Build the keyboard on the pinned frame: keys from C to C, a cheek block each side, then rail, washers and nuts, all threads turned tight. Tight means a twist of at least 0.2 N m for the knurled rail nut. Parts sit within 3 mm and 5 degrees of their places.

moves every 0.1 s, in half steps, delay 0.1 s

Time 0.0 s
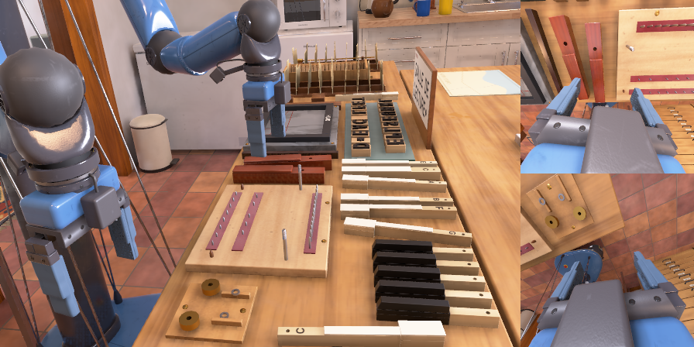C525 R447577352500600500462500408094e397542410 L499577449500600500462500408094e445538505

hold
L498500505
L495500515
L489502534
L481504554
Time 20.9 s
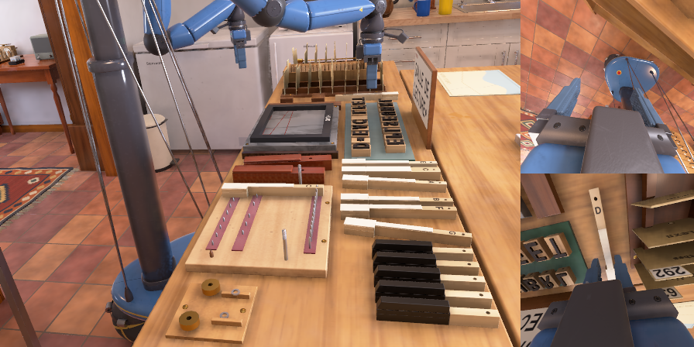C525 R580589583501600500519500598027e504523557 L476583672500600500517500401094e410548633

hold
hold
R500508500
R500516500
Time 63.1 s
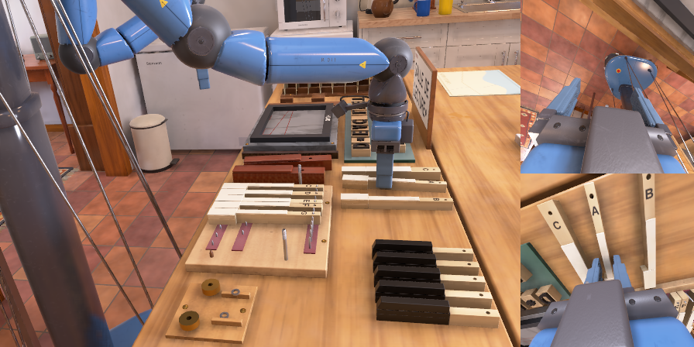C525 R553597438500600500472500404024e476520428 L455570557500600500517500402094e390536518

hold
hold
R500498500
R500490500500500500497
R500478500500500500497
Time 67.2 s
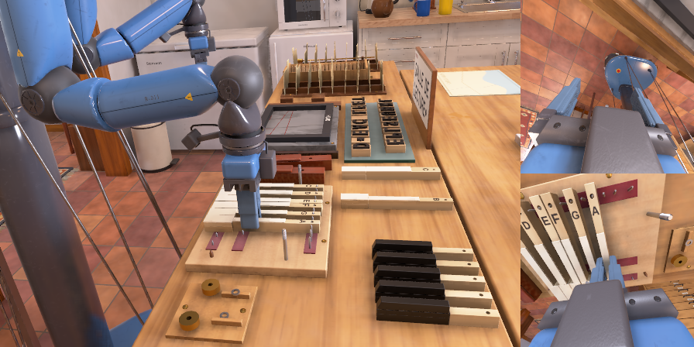C525 R490592403499600500483500402011e413537424 L455570557500600500517500402094e390536518

R500500500500500500510
R500500500500500500505
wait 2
R500498500
R500490500
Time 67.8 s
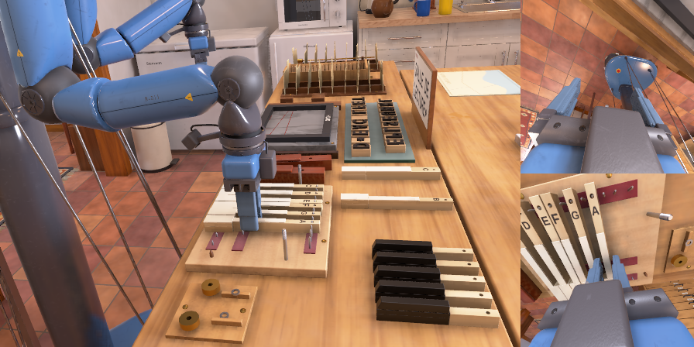C525 R490592403499600500483500402018e413537424 L455570557500600500517500402094e390536518

R500476500500500500510
R507458502
R519446506
R545452513
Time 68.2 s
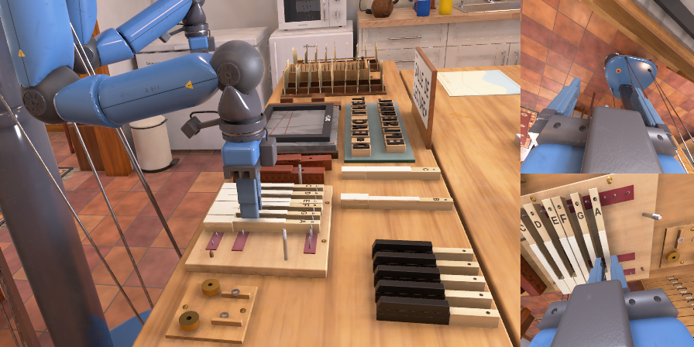C525 R491586403500600500482500402016e414537423 L455570557500600500517500402094e390536518

R571466521
R590484527500500500500
R601496532
R603498533
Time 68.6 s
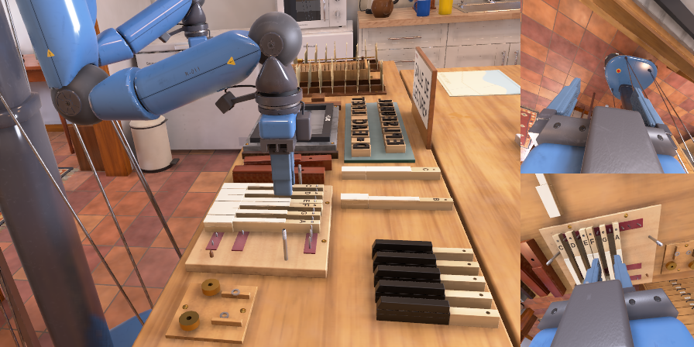C525 R507580408499600500483500402026e428537420 L455570557500600500517500402094e390536518

R603498533
R601498532
R598500531
R593504528
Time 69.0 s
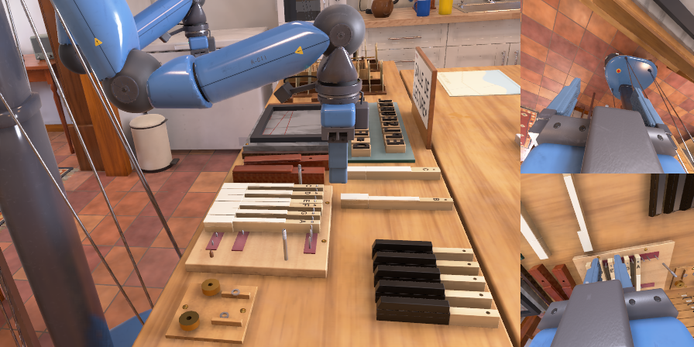C525 R530580414499600500483500402026e449534419 L455570557500600500517500402094e390536518

R586512526
R567530521
R548542515
R526538508
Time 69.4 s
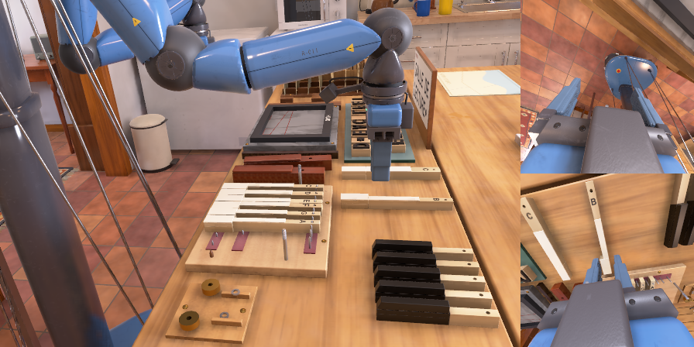C525 R547585419499600500482500402026e466527420 L455570557500600500517500402094e390536518

R507526502
R499514498
R497504499
hold
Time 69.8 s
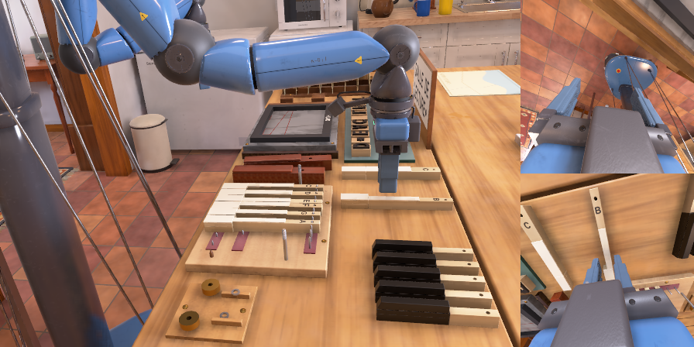C525 R549589420499600500482500402026e470525421 L455570557500600500517500402094e390536518

hold
R500510500
R500522500
R500526500499502498500
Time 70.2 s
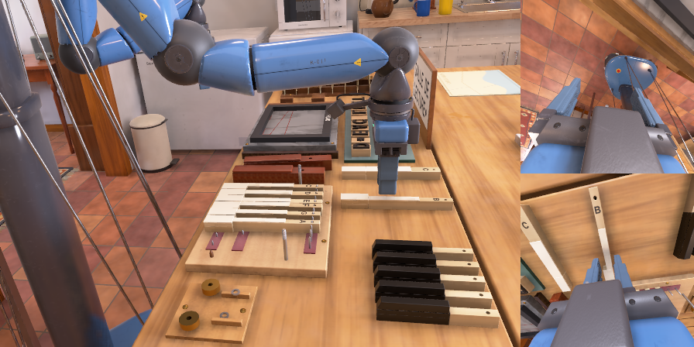C525 R549591420499600500482500402026e470525421 L455570557500600500517500402094e390536518

R499524498
R499522498
R500516500
R500508500
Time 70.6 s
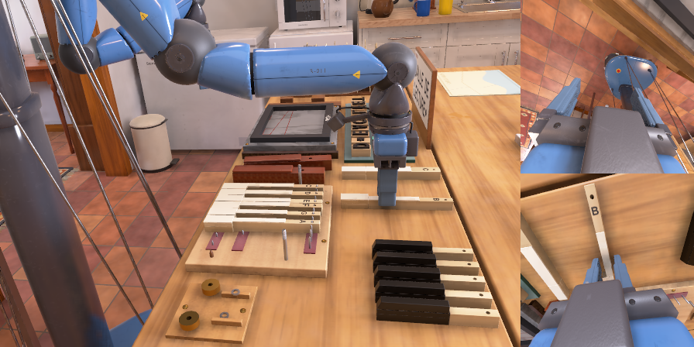C525 R549596420500600500482500402026e470525420 L455570557500600500517500402094e390536518

hold
R500500500
R498500501500500500482
hold
hold
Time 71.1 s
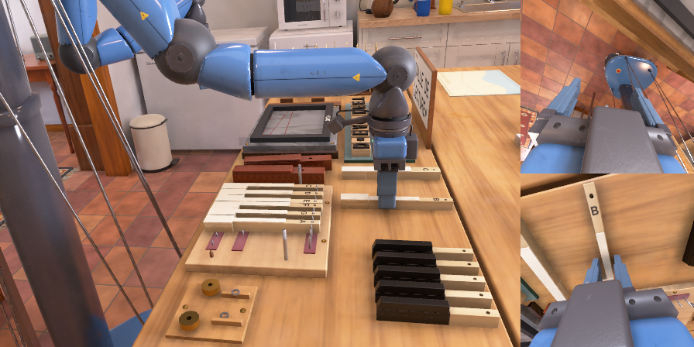C525 R549597420500600500482500402026e470524421 L455570557500600500517500402094e390536518

hold
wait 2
R500498500
R500488500
R500476500
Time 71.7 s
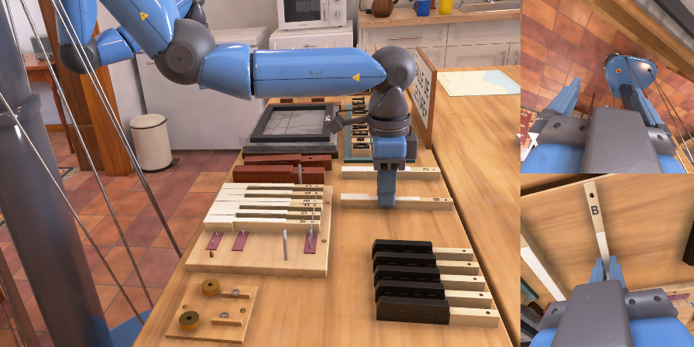C525 R549597420500600500482500402012e470525421 L455570557500600500517500402094e390536518

R500458500
R497438499
R485426495
R470426487
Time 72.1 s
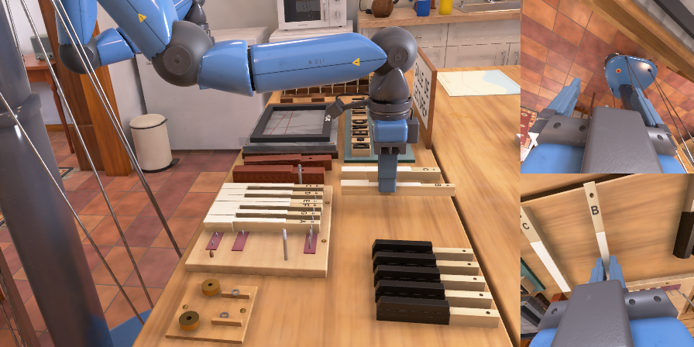C525 R549588420501600500482500402012e469525421 L455570557500600500517500402094e390536518

R445450477
R423476468
R405492462
R400498457
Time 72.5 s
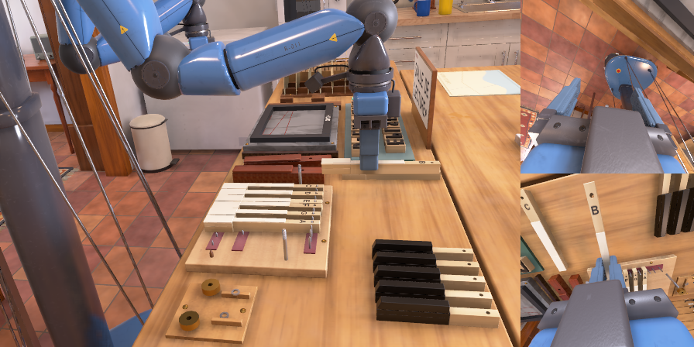C525 R538577415501600500482500402012e459530419 L455570557500600500517500402094e390536518

R398502458
R398502458
R398502458
R400502459
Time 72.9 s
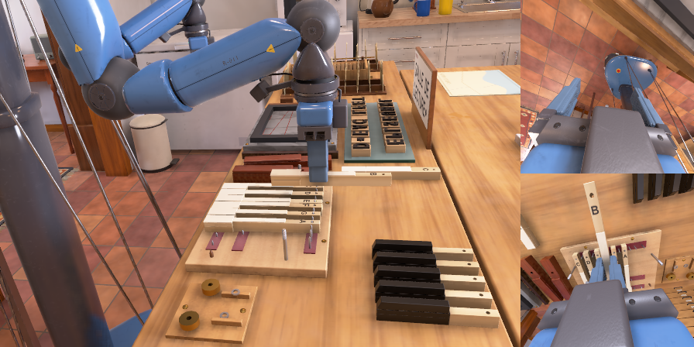C525 R516576407501600500482500402012e439536419 L455570557500600500517500402094e390536518

R405502462
R413508465
R432526471
R455542480
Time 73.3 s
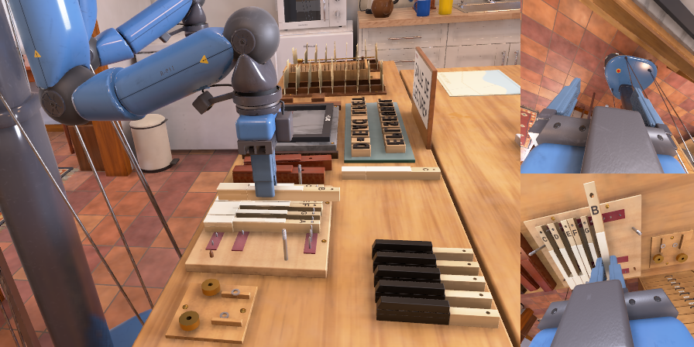C525 R495577399501600500482500402012e421537422 L455570557500600500517500402094e390536518

R477538489
R492528496
R500514500
hold
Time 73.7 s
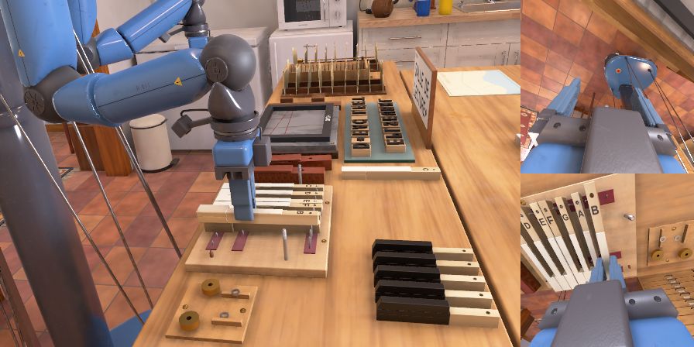C525 R489585396500600500482500402012e415537424 L455570557500600500517500402094e390536518

hold
R498504501500498500500
R498508501
R498510501
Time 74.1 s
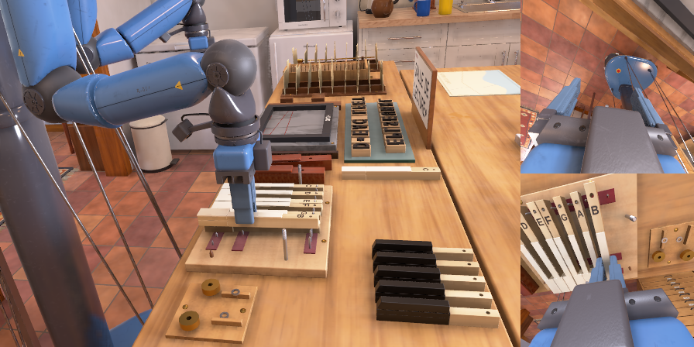C525 R488586396500600500482500402012e414537424 L455570557500600500517500402094e390536518

R500512500
R500516500
R500520500
R500520500
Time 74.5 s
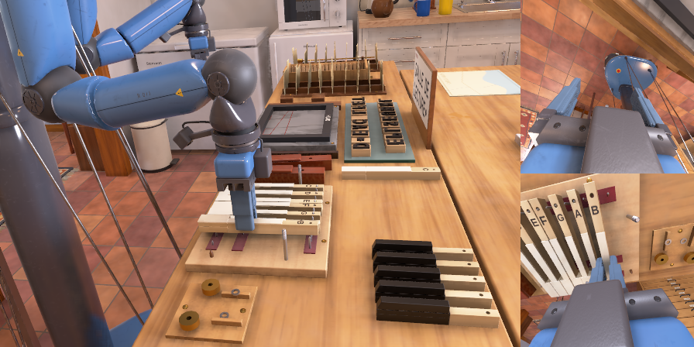C525 R488589396500600500482500402012e414537425 L455570557500600500517500402094e390536518

R500516500
R498510501
hold
hold
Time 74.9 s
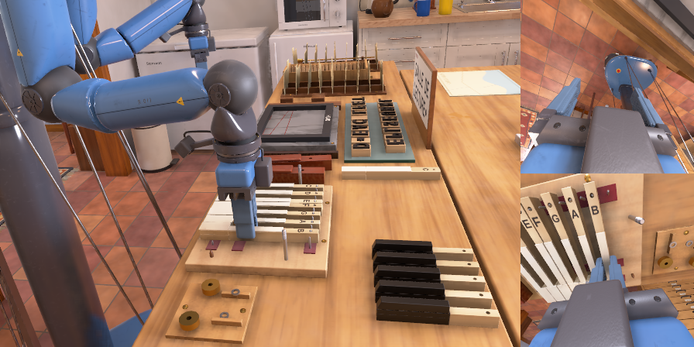C525 R488593396500600500482500402012e414537425 L455570557500600500517500402094e390536518

R500498500
R500498500501500502510
R500500500501500502505
R500500500500500500500
hold
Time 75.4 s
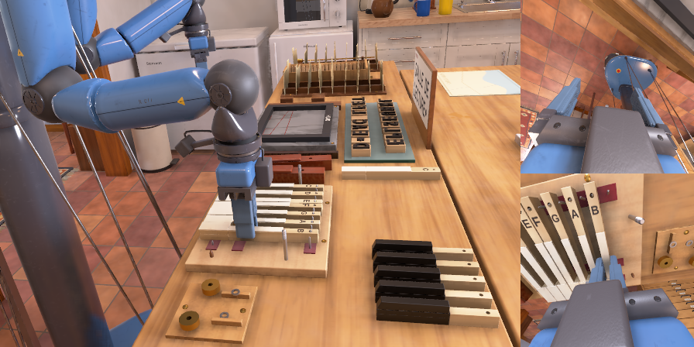C525 R488592396499600500482500402020e414537424 L455570557500600500517500402094e390536518

hold
hold
R500498500
R500490500
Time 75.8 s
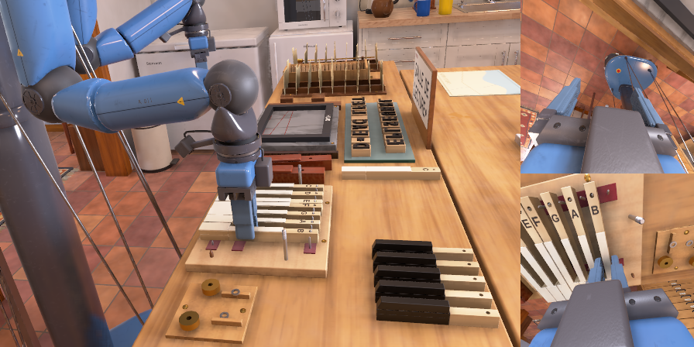C525 R488592396500600500482500402017e414537425 L455570557500600500517500402094e390536518

R503478501500500500518
R506458504
R515444512
R536452529
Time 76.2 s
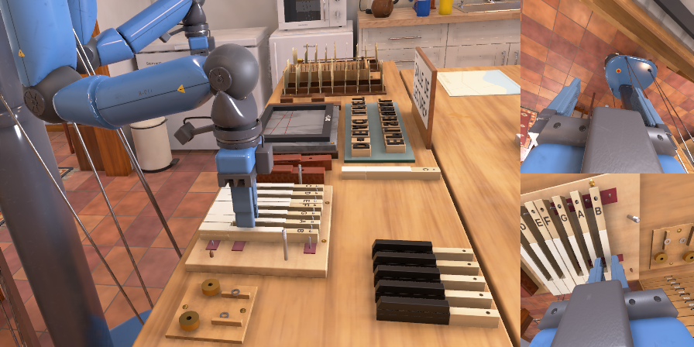C525 R489586397500600500482500402017e415537424 L455570557500600500517500402094e390536518

R557468545
R570484560
R579494567
R583498570
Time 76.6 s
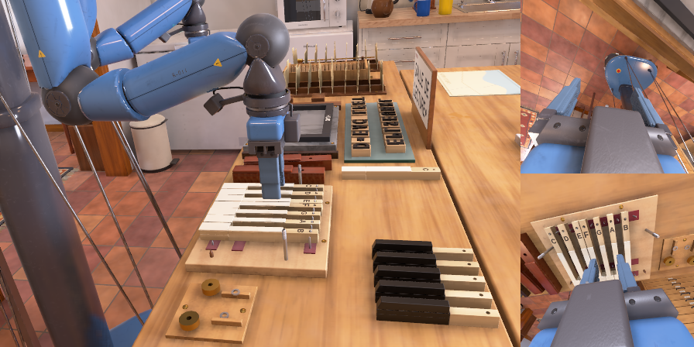C525 R502580407499600500482499402035e424537421 L455570557500600500517500402094e390536518

R583500570
R582500568
R585500569
R585500569
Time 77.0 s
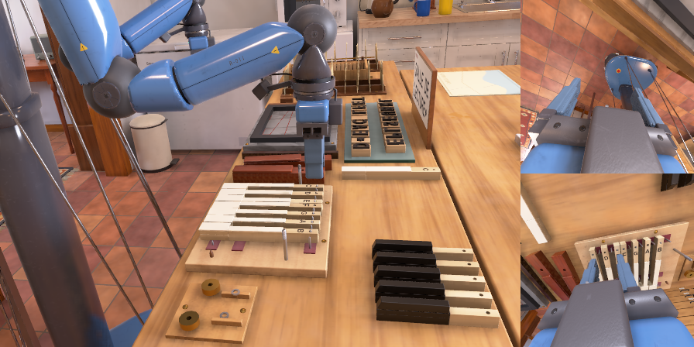C525 R521580422499600500482499402035e440536421 L455570557500600500517500402094e390536518

R583500570
R582498568
R581500566
R576506562
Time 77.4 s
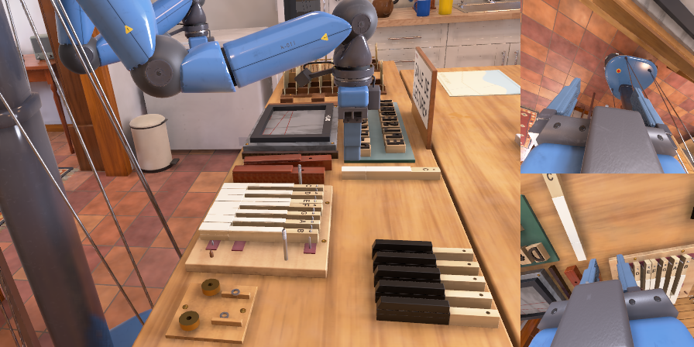C525 R539580437499600500482499402035e459530426 L455570557500600500517500402094e390536518

R567512557
R552528543
R539542531
R521538516
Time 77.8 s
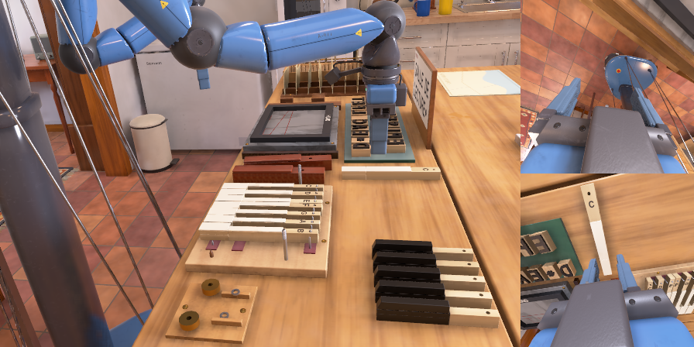C525 R553584448499600500482499402035e474521432 L455570557500600500517500402094e390536518

R508526504
R502514499
hold
hold
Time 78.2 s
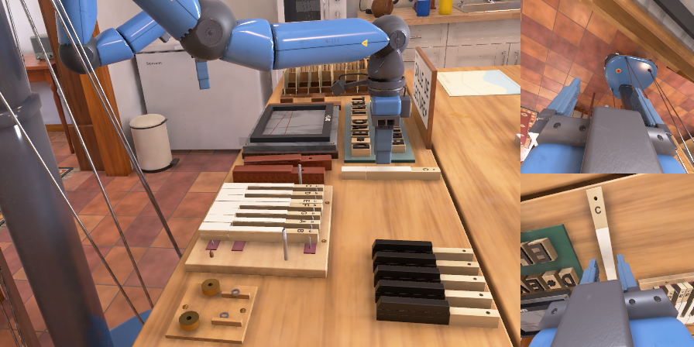C525 R555589450499600500482500402035e478518433 L455570557500600500517500402094e390536518

R497508499
R499516498
R499522498
R500522500501502497500
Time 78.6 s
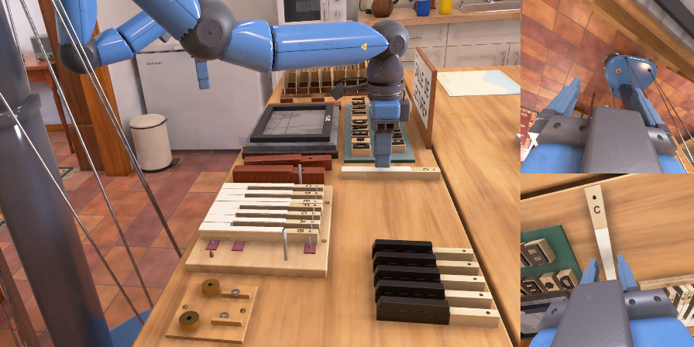C525 R555592450499600500482500402035e478518433 L455570557500600500517500402094e390536518

R497520499
R499516498500500500500
R500508500
hold
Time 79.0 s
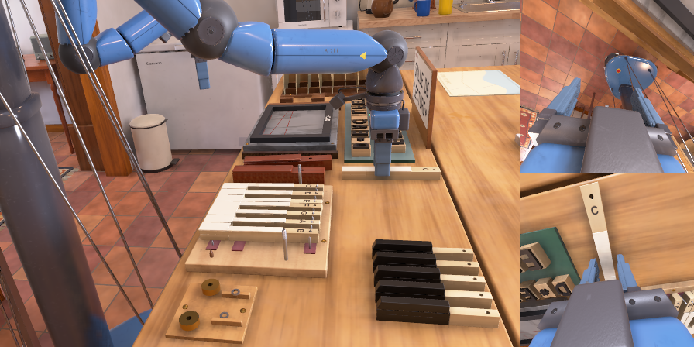C525 R555596450500600500482500402035e479518433 L455570557500600500517500402094e390536518

hold
R500500500500500500481
hold
hold
hold
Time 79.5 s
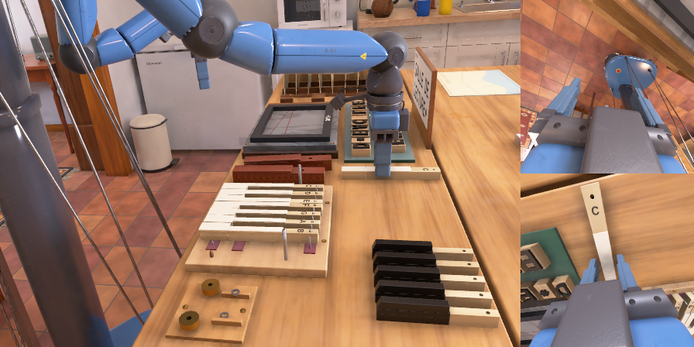C525 R555596450500600500482500402033e479518433 L455570557500600500517500402094e390536518

hold
hold
R498494501
R498484501
R500466500
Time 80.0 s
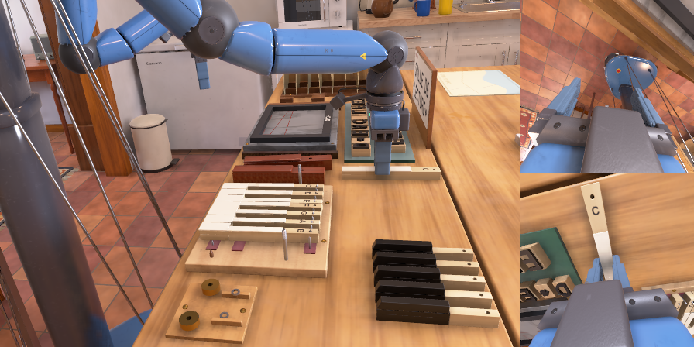C525 R555596450500600500482500402022e479518433 L455570557500600500517500402094e390536518

R500446500
R494432494
R484424485
R465436468
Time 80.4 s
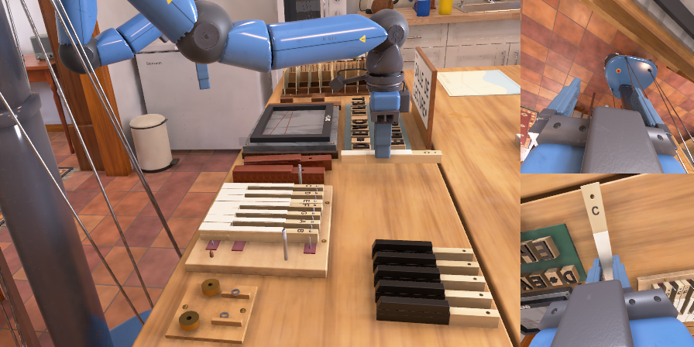C525 R554585449500600500482500402022e476520432 L455570557500600500517500402094e390536518

R446462451
R431486438
R422496430
R419500427
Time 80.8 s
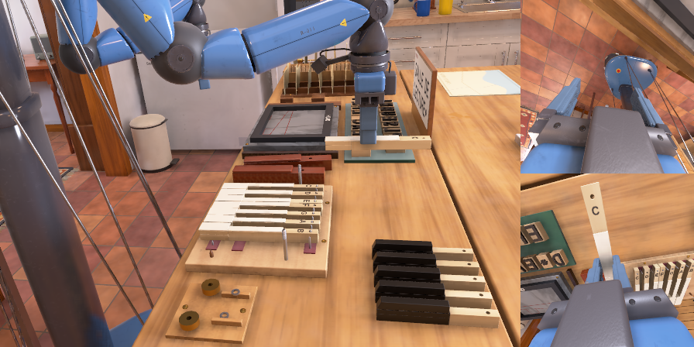C525 R544575440501600501482501402022e465527427 L455570557500600500517500402094e390536518

R418502425
R418502425
R419502427
R419502427
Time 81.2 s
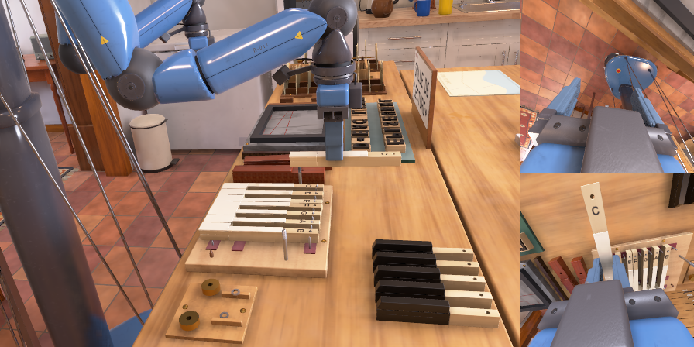C525 R526575424501600501482501402022e447534422 L455570557500600500517500402094e390536518

R418500425
R419500427
R419502427
R421502429
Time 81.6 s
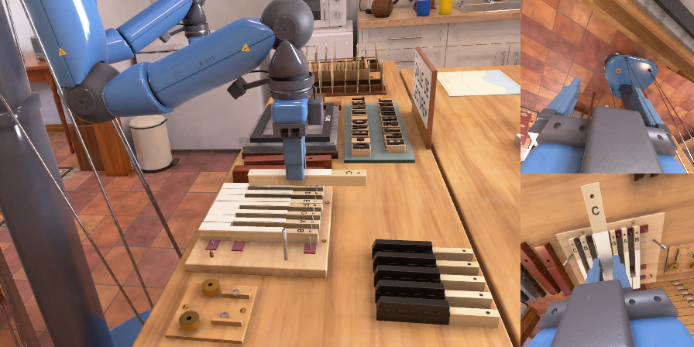C525 R507575408501600501482501402022e431537420 L455570557500600500517500402094e390536518

R427504433
R439516443
R455536459
R474542475
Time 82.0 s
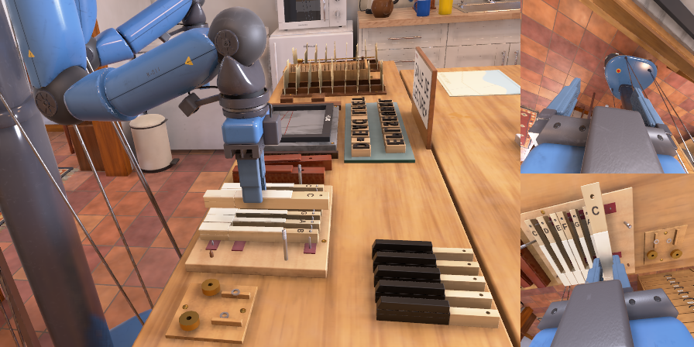C525 R491577395500600501482501402022e419537423 L455570557500600500517500402094e390536518

R488534490
R497520497
hold
R500502500
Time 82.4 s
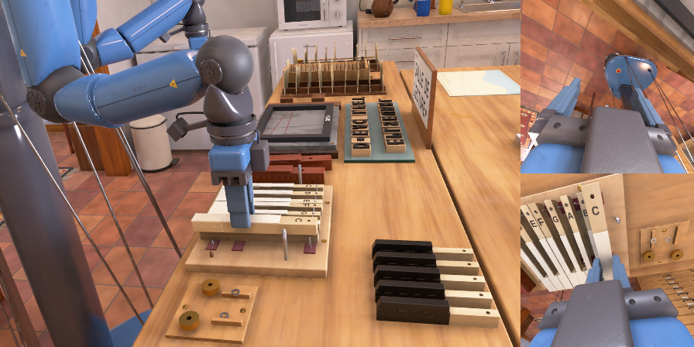C525 R488584391500600500482500402022e416537424 L455570557500600500517500402094e390536518

hold
hold
R500504500
R498508501
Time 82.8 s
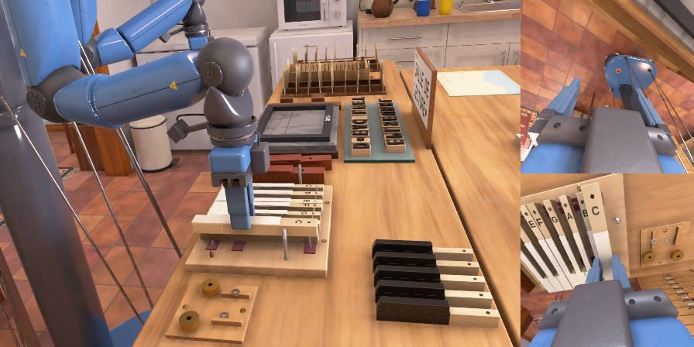C525 R488585391500600500482500402022e416537424 L455570557500600500517500402094e390536518

R498510501
R500510500
R500512500
R500514500
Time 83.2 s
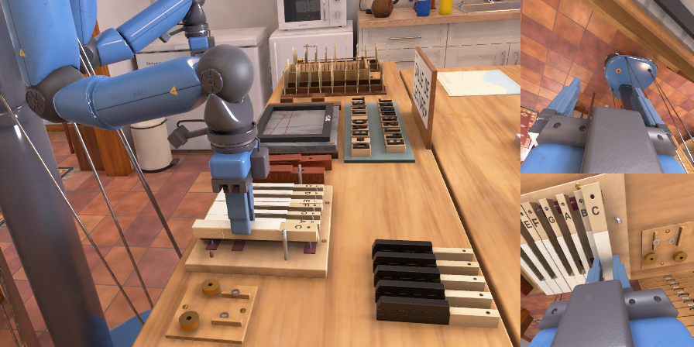C525 R488587391500600500482500402022e415537425 L455570557500600500517500402094e390536518

R500514500
R500514500
hold
R500502500
